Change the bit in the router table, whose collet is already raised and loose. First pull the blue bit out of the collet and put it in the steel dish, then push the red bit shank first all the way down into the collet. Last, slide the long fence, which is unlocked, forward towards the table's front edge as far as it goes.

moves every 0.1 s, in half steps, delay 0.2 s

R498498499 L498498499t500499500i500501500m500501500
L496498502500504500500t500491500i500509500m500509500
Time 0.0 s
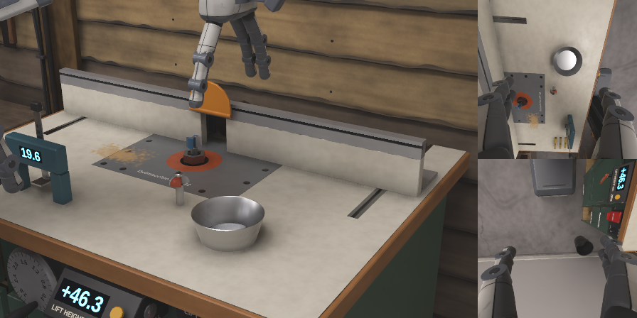C523 R439565371499600500552500585126t500425646i512574647m488574647e417514373 L494574481500600500448500415126t500575645i512426647m488426647e470521476

L495500508500508500500t500488500i500512500m500512500
L493502519500516500500t500489500i500511500m500511500
L489506528500524500500t500492500i500511500m500511500
L486508536500532500500t500493500i500511500m500511500
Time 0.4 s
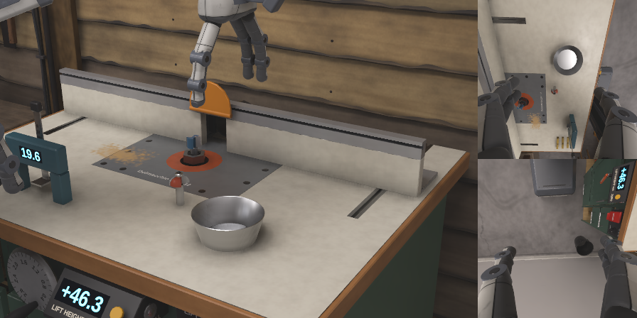C523 R439565371499600500552500585126t500425646i512574647m488574647e417514373 L493574482500600500444500417112t500565646i512436647m488436647e470521476

L484508540500536500500t500494500i500511500m500511500
L483508541500538500500t500494500i500511500m500511500
L485510542500540500500t500494500i500511500m500511500
L485512542500540500500t500493500i500511500m500511500
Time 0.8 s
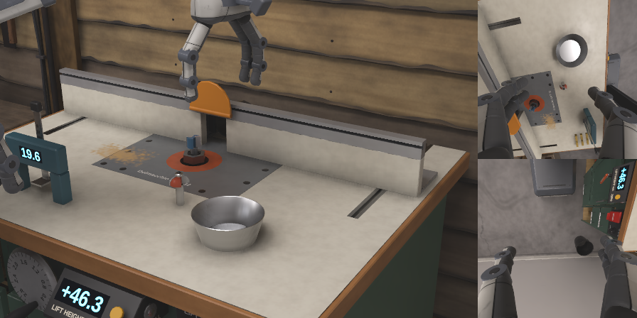C523 R439565371499600500552500585126t500425646i512574647m488574647e417514373 L491576489500600500427499432091t500557646i512449647m488449647e468523482

L485510542501538498500t500492500i500511500m500511500
L485510542501538498500t500491500i500512500m500512500
L485510542500538500500t500491500i500511500m500511500
L485510542500540500500t500491500i500505500m500505500
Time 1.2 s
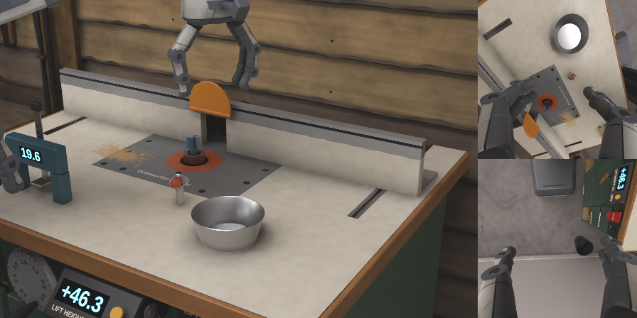C523 R439565371499600500552500585126t500425646i512574647m488574647e417514373 L488579498500600500411500454070t500548646i512462647m488462647e466525489

L485508542500540500500t500491500i500504500m500504500
L483510541502538501500t500489500
L484510540502538501500t500495499i500507499m500507499
L485510542500538500500t500481495i500516496m500516496
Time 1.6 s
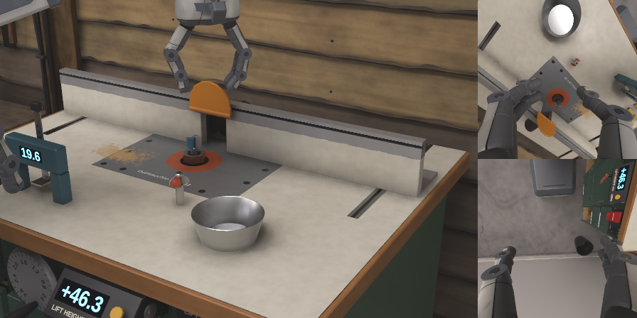C523 R439565371499600500552500585126t500425646i512574647m488574647e417514373 L485581507500600499402500480051t500537646i512469647m488469647e463527496

L485508542501540498500t500493498i500504499m500504499
L485510542501540498500t500500501i500495501m500495501
L484512540500538500500
L485514538500538500500
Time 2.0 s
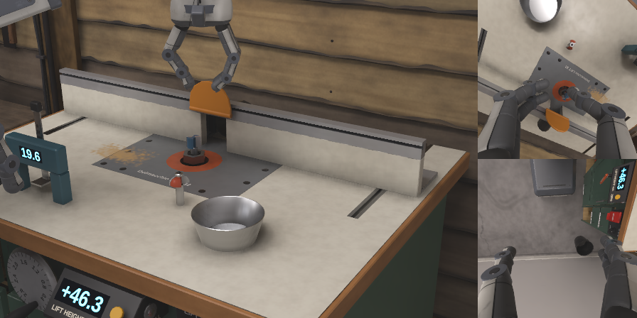C523 R439565371499600500552500585126t500425646i512574647m488574647e417514373 L482584515500600500400500508028t500524643i512479645m488479645e461529503

L485514538500538500500
L487516535500540500500
L488518533500538500500
L488526533502532501500
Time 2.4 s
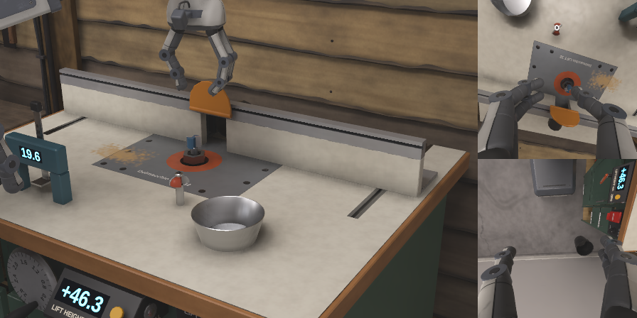C523 R439565371499600500552500585126t500425646i512574647m488574647e417514373 L479587523500600499406500534041t500530646i512471647m488471647e459532510

L486534536503520499500
L485544538501510498500
L484552535500504500500
L489550528
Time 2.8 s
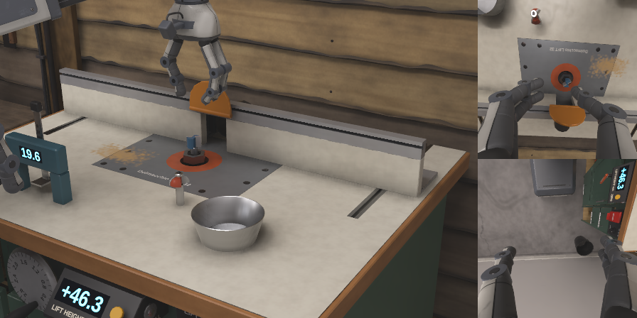C523 R439565371499600500552500585126t500425646i512574647m488574647e417514373 L477594530500600500415500552041t500530646i512471647m488471647e457536516

L493540519
L493524510
hold
hold
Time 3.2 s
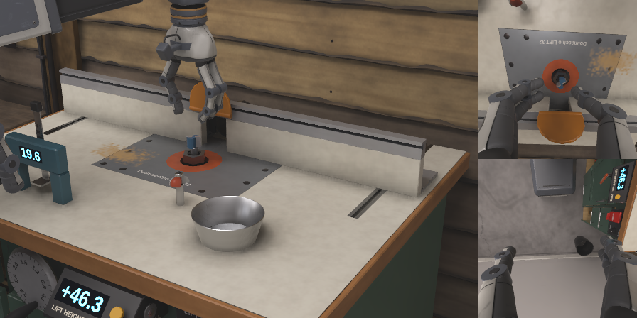C523 R439565371499600500552500585126t500425646i512574647m488574647e417514373 L475604536500600500415500553041t500530646i512471647m488471647e455545521

L498496499
hold
hold
L498496499
L498494499
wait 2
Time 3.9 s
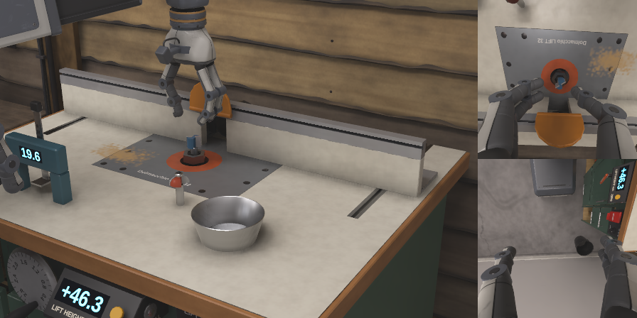C523 R439565371499600500552500585126t500425646i512574647m488574647e417514373 L475604536500600500415500553041t500530646i512471647m488471647e455546521

hold
L498508503
L496520509
L496532514
L497538512501500498500
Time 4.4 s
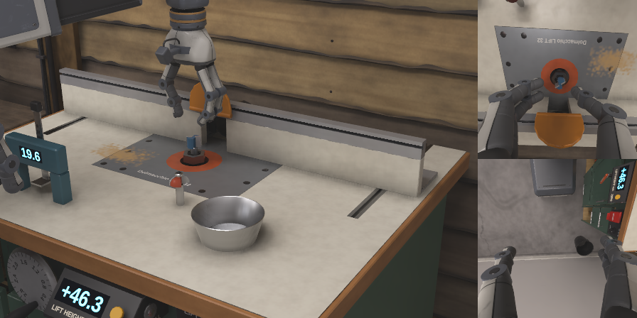C523 R439565371499600500552500585126t500425646i512574647m488574647e417514373 L475605537500600500415500553041t500530646i512471647m488471647e455546521

L497540508
L498540503
L497534501
L498528499
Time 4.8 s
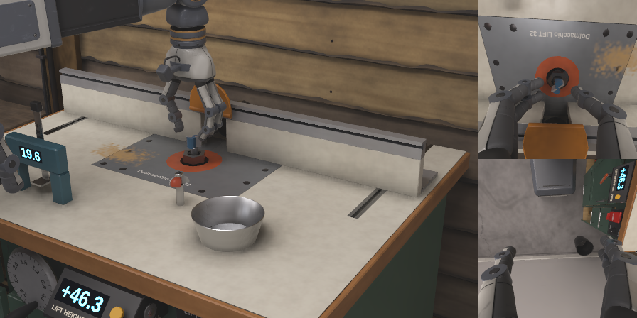C523 R439565371499600500552500585126t500425646i512574647m488574647e417514373 L474613539500600500415500553041t500530646i512471647m488471647e455552523

L498514499
hold
hold
hold
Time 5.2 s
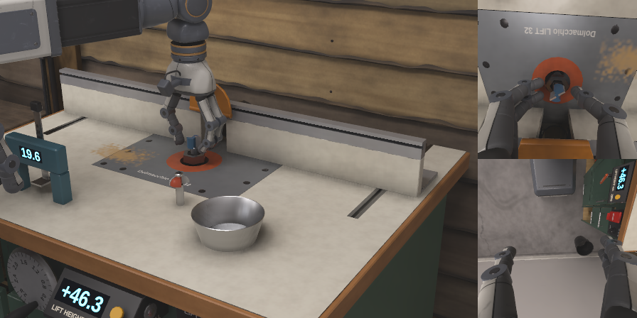C523 R439565371499600500552500585126t500425646i512574647m488574647e417514373 L474619539500600500415500553041t500530646i512471647m488471647e455557523

Lt500494500i500505500m500505500
hold
Lt500494500i500505500m500505500
Lt500494500i500505500m500505500
Lt500494500i500505500m500505500
Lt500494500i500505500m500505500
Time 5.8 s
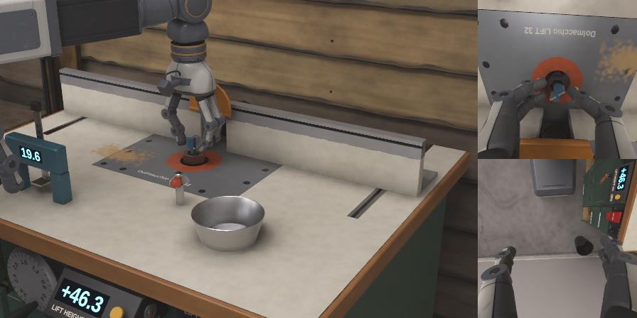C523 R439565371499600500552500585126t500425646i512574647m488574647e417514373 L474619539500600500415500553031t500524646i512476647m488476647e455557523

Lt500499500i500505500m500505500
Li500505500m500505500
Li500505500m500505500
Li500506500m500501500
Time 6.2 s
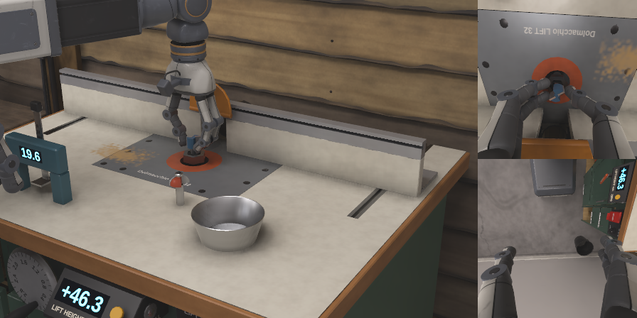C523 R439565371499600500552500585126t500425646i512574647m488574647e417514373 L474618539500600500415500553021t500520646i512482647m488482647e455557523

Li500506500
Li500506499
Lt500483493i500511495m500514495
Lt500471486i500519490m500523490
L497490501t500469484i500521489m500525489
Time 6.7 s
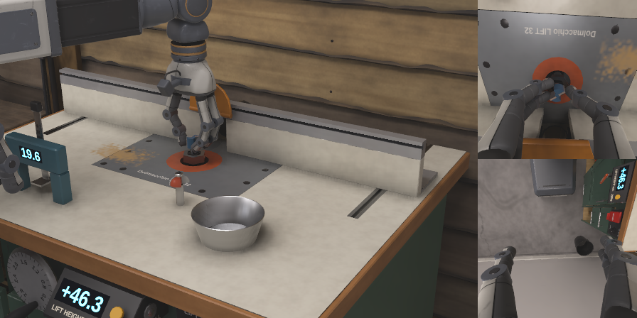C523 R439565371499600500552500585126t500425646i512574647m488574647e417514373 L475619539500600500415500553017t500520646i512488647m488484647e455557523

L498478499
L498464499t500470483i500522489m500526488
L498454499t500466480i500525487m500529485
L498440499t500463477i500527485m500532483
L498432499t500462475i500529483m500534481
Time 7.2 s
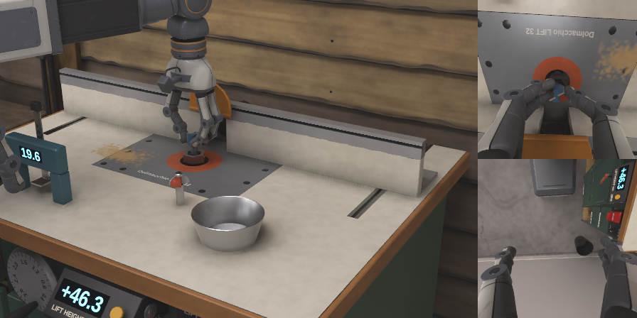C523 R439565371499600500552500585126t500425646i512574647m488574647e417514373 L475616539500600500415500553014t500517645i512489646m488484647e455555523

L499432490
L505438474t500463476
L512456448
L518478417
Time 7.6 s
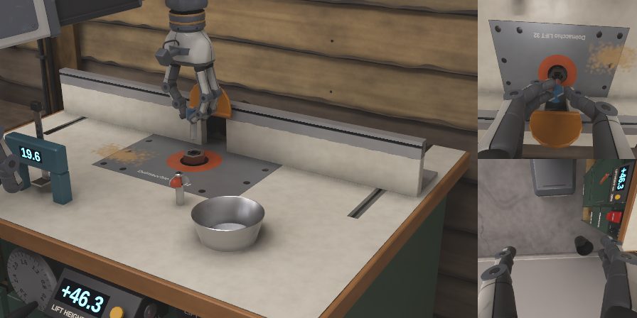C523 R439565371499600500552500585126t500425646i512574647m488574647e417514373 L475606539500600500415500553013t500517644i512489646m488484647e455546523

L524492396
L526496390
L526496390
L524496389
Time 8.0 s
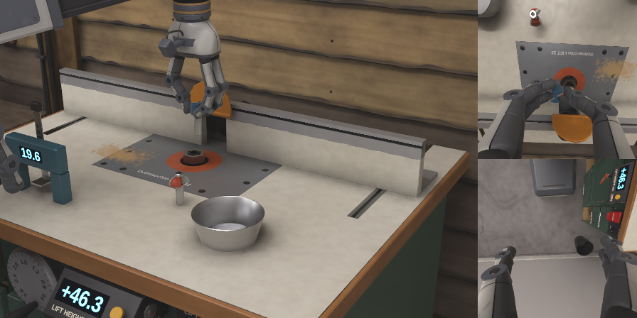C523 R439565371499600500552500585126t500425646i512574647m488574647e417514373 L478599524500600501415500553013t500516644i512489646m488484647e457541510

L527494389
L527494389
L526496390
L525498392
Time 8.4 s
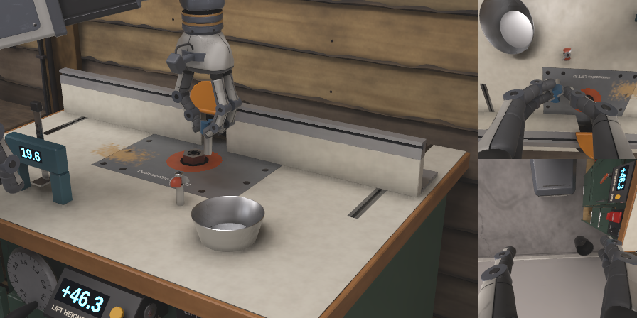C523 R439565371499600500552500585126t500425646i512574647m488574647e417514373 L484598502500600501415500553013t500516644i512489646m488484647e461541492

L524504401
L520514418
R497498501 L513522439
L507522459
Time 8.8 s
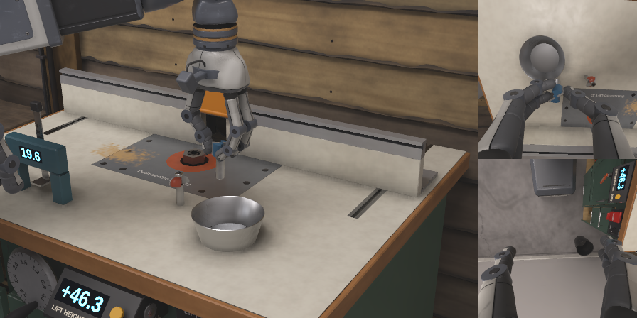C523 R439565371499600500552500585126t500425646i512574647m488574647e417514373 L490599480500600501415500553013t500516644i512489646m488484647e466542475

L504516476
hold
L499500497
hold
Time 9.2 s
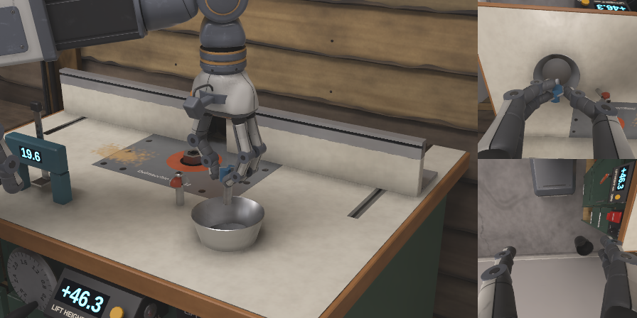C523 R439565371499600500552500585126t500425646i512574647m488574647e417514373 L493603470500600501415500553013t500516644i512489646m488484647e468545467

hold
L496506500
L497518498
L497528498497500501500
L497534498
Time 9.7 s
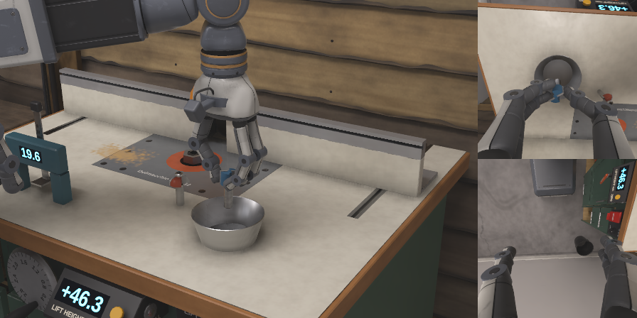C523 R439565371499600500552500585126t500425646i512574647m488574647e417514373 L493604470500600500415500553013t500516644i512489646m488484647e468546467

L497534501
L498530499t500464477i500528484m500535480
L498522499
L498514499
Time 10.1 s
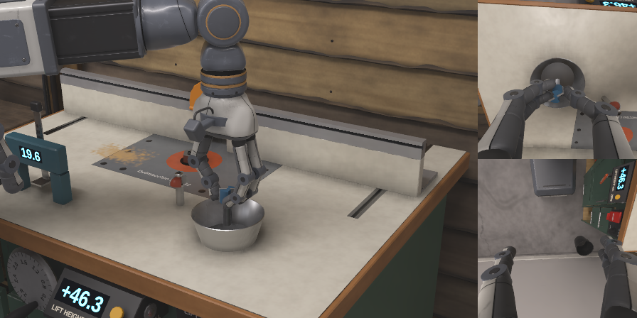C523 R439565371499600500552500585126t500425646i512574647m488574647e417514373 L492611470500600499415500553013t500516644i512489646m488484647e468552467

hold
hold
L497498501
hold
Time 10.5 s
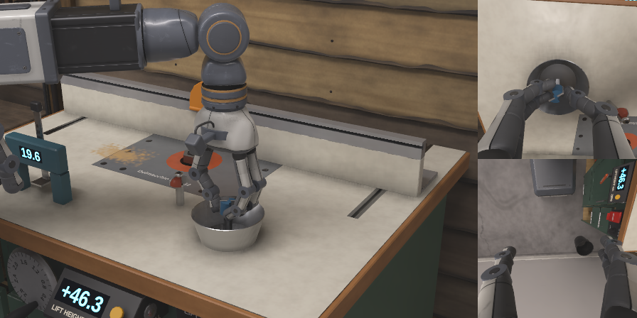C523 R439565371499600500552500585126t500425646i512574647m488574647e417514373 L492615470500600499415500553013t500516644i512489646m488484647e468555467

Lt500471484i500522489m500528486
Lt500490496i500508497m500510497
Lt500501500i500499500m500499500
Lt500502500i500498500m500498500
Lt500502500i500497500m500497500
Lt500503500i500496500m500497500
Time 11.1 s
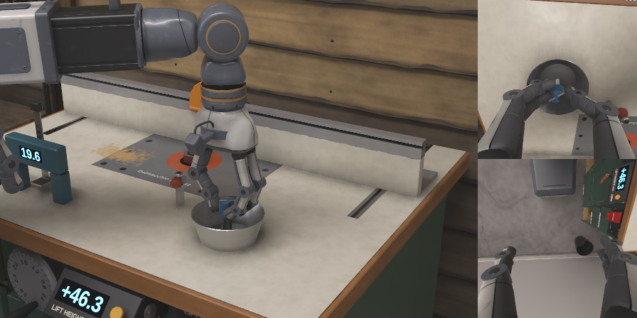C523 R439565371499600500552500585126t500425646i512574647m488574647e417514373 L492615470500600499415500553016t500518645i512488646m488483647e467555467

Lt500512500i500483500m500488499
L498498499m500490499
Lt500506500i500489500
Lm500498500
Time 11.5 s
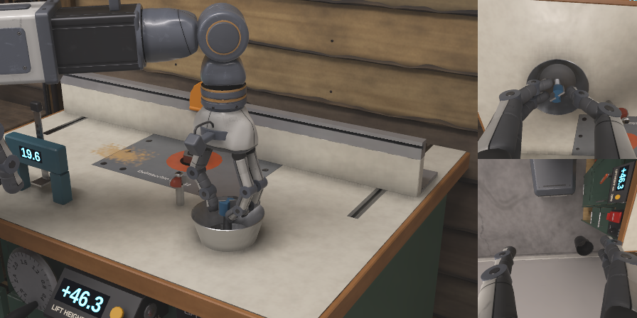C523 R439565371499600500552500585126t500425646i512574647m488574647e417514373 L492615470500600499415500553026t500523645i512482646m488478647e467555467

L498496499
L498486499
L498472499
L497458501
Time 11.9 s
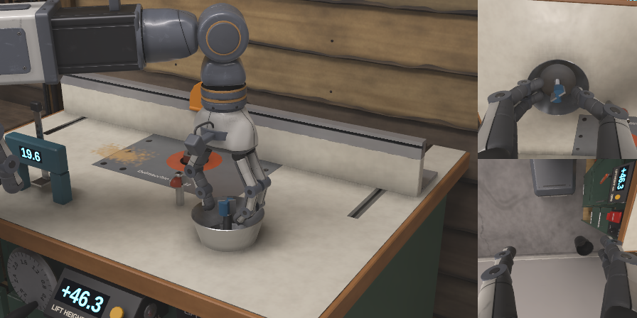C523 R439565371499600500552500585126t500425646i512574647m488574647e417514373 L492615470500600499415500553042t500530645i512471646m488471646e467555467

L496450502
L486452517
L474464533
L460482551
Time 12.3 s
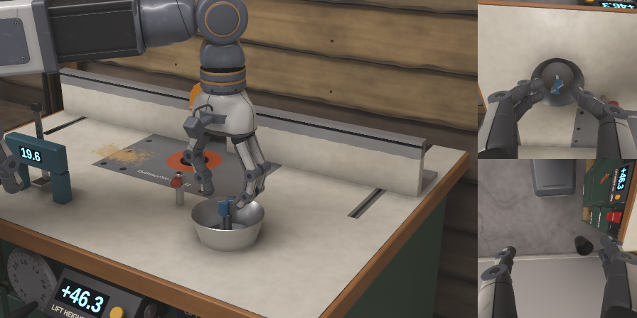C523 R439565371499600500552500585126t500425646i512574647m488574647e417514373 L492608470500600499415500553041t500530645i512471646m488471646e467549467

L453496562
L448506569
L448508569
L450506566
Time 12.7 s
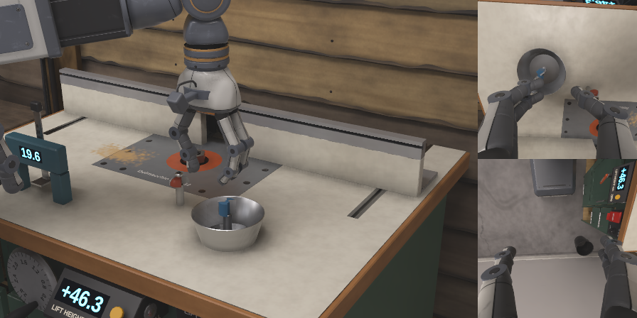C523 R439565371499600500552500585126t500425646i512574647m488574647e417514373 L485604479500600499415501553041t500530645i512471646m488471646e461546475

L454504561
L463504545
L475502531
L487500516
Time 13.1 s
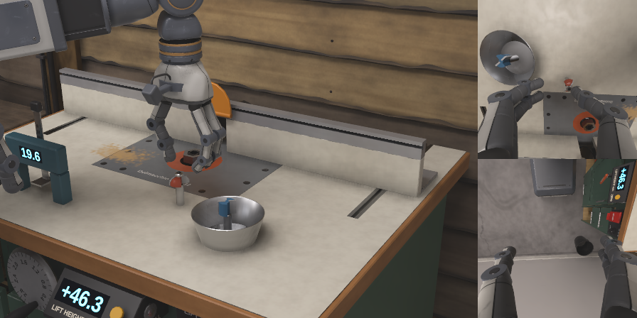C523 R439565371499600500552500585126t500425646i512574647m488574647e417514373 L475606492500600499415501553041t500530645i512471646m488471646e452548485

hold
L498498499
hold
L498500499
L498510499503502499500
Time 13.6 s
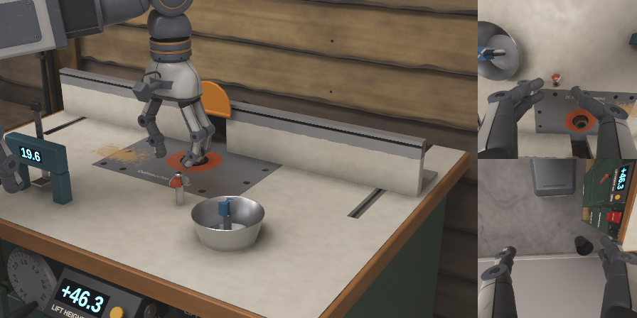C523 R439565371499600500552500585126t500425646i512574647m488574647e417514373 L472607496500600499415500553041t500530645i512471646m488471646e449548488

L499524497
L498534496
L499536497
L498532499
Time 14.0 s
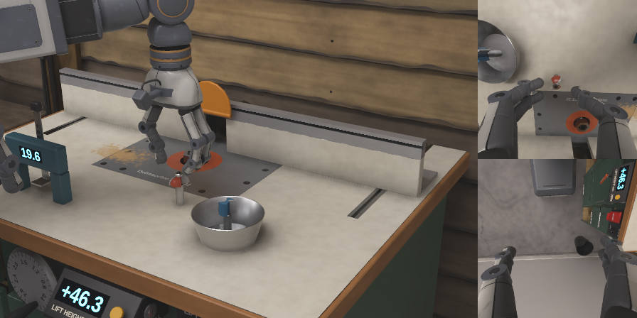C523 R439565371499600500552500585126t500425646i512574647m488574647e417514373 L472610496500600500415500553041t500530645i512471646m488471646e449550487

L498526499
L498516499
hold
hold
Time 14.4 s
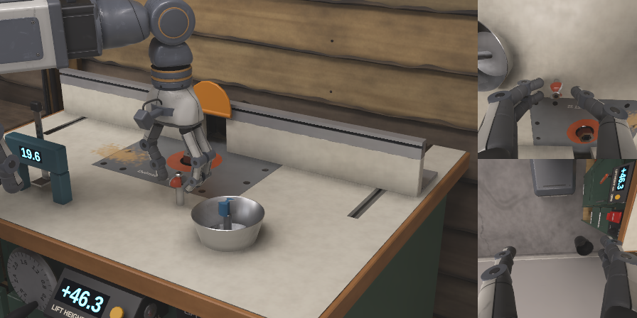C523 R439565371499600500552500585126t500425646i512574647m488574647e417514373 L472617496500600500415500553041t500530645i512471646m488471646e449556487

hold
Lt500496500i500504500m500505500
hold
Lt500496500
Lt500496500i500504500m500505500
Lt500496500i500504500
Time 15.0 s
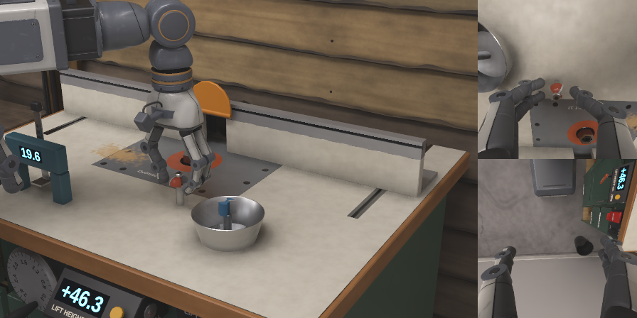C523 R439565371499600500552500585126t500425646i512574647m488574647e417514373 L472617496500600500415500553036t500527645i512474646m488474646e449556487

Lt500496500m500505500
Lt500496500i500504500m500505500
Lt500501500i500504500m500499500
Lm500499500
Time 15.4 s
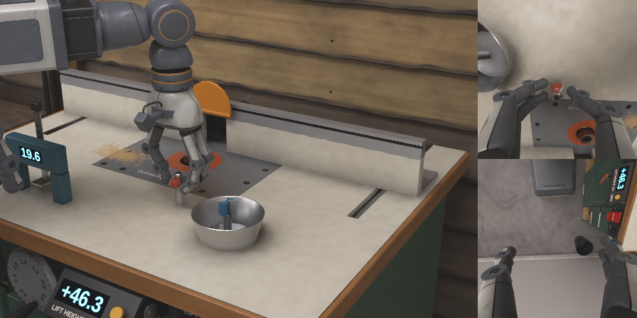C523 R439565371499600500552500585126t500425646i512574647m488574647e417514373 L472617496500600500415500553028t500523645i512478646m488478647e449556487

Li500504500
Li500504500
Li500504500
Lt500497499i500501499m500503499
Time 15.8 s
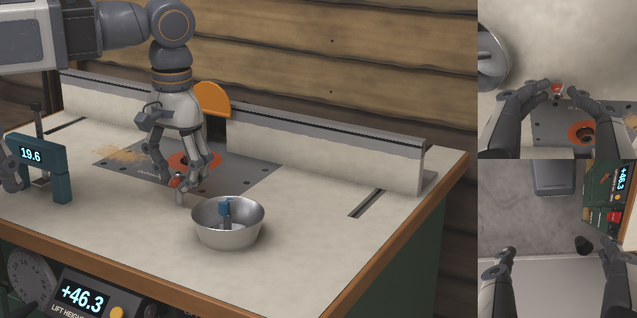C523 R439565371499600500552500585126t500425646i512574647m488574647e417514373 L472617496500600500415500553027t500524645i512481646m488478647e449556487

Lt500494499i500502499m500505499
hold
Lt500494498i500503499m500505498
L497492501t500493498i500504499m500506498
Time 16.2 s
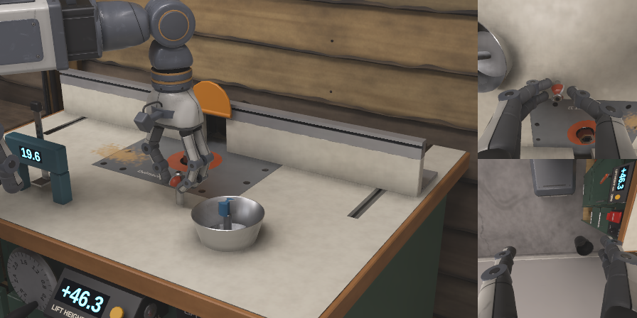C523 R439565371499600500552500585126t500425646i512574647m488574647e417514373 L472617496500600500415500553025t500523645i512483646m488479646e449556487

L497482501i500505499m500507498
L497468501t500492498i500506499m500508498
L500454500m500509498
L501452517506500502500
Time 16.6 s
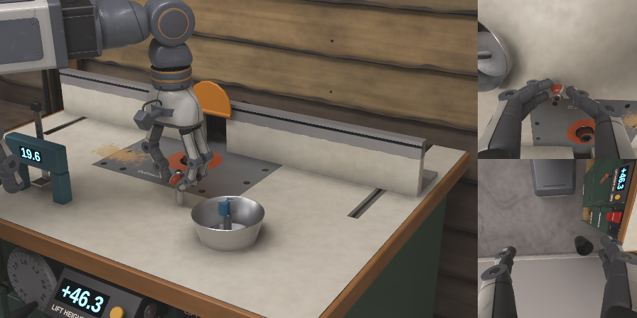C523 R439565371499600500552500585126t500425646i512574647m488574647e417514373 L472616496500600500415500553023t500522645i512484646m488479646e449556487

L504462545512500503500t500490497i500506498m500510497
L507476574521498504500t500488496
L508488591526498505500i500507497m500511496
L508492598527500506500
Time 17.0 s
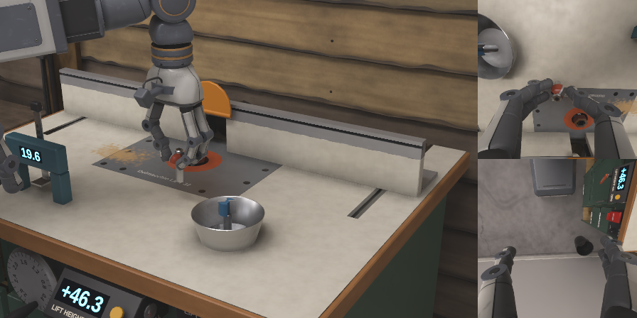C523 R439565371499600500552500585126t500425646i512574647m488574647e417514373 L473608500499600504416497553022t500522645i512485646m488480647e450549489

L509494601527500506500
L509496594527500506500i500506498
L507502578523500505500
L504508560518500502500
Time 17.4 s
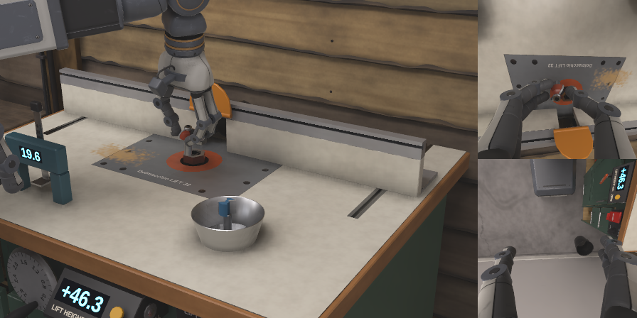C523 R439565371499600500552500585126t500425646i512574647m488574647e417514373 L474606520495598522415484551021t500521645i512486646m488480647e455549496

L500514540511500502500
L496520524
L497522512
L497516508501500498500
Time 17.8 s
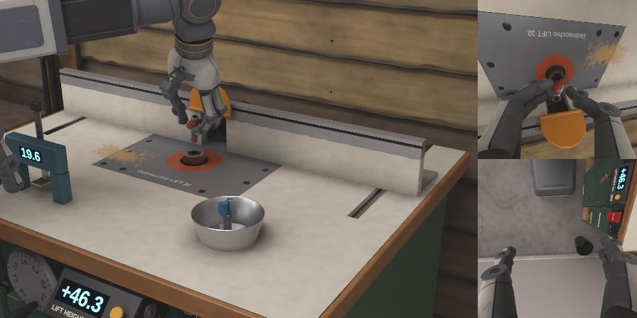C523 R439565371499600500552500585126t500425646i512574647m488574647e417514373 L475608534492594533416476549021t500521645i512486646m488480647e458552502

hold
L498498499
hold
hold
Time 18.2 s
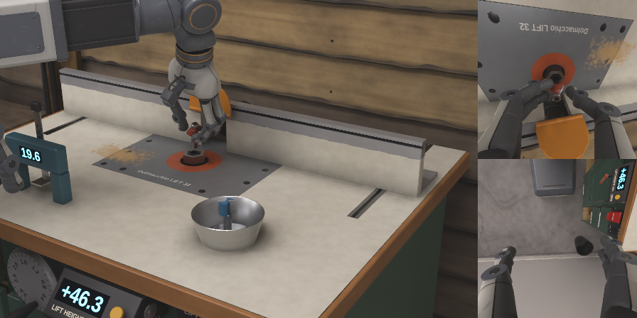C523 R439565371499600500552500585126t500425646i512574647m488574647e417514373 L475612536492594534416475548021t500521645i512486646m488480647e458555503

L497504498497500501500
L497510498496500500500
L497510498496500500500
L498504499
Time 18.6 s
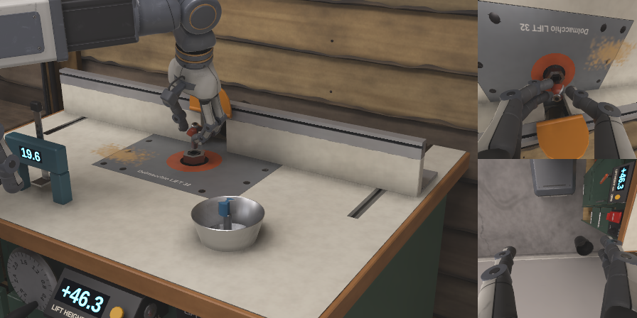C523 R439565371499600500552500585126t500425646i512574647m488574647e417514373 L475613536492594533416476549021t500521645i512486646m488480647e458556503

L498500499
L498500499
L498500496
L499498494
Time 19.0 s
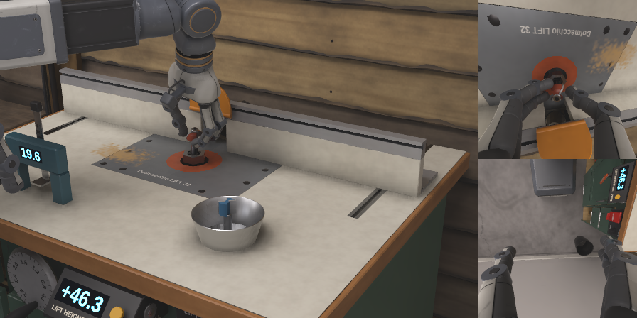C523 R439565371499600500552500585126t500425646i512574647m488574647e417514373 L475614535492595532416477549021t500521645i512486646m488480647e458557504

L500498493
L500498496498500499500
L498498499494500498500
L498496503488500497500
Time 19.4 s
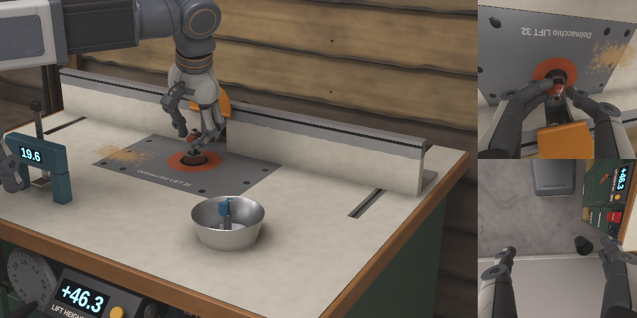C523 R439565371499600500552500585126t500425646i512574647m488574647e417514373 L475615535492595532416477549021t500521645i512486646m488480647e458557503

L497496508480500494500
L497496512474500493500
L496498514471500493500
L495500516471500493500
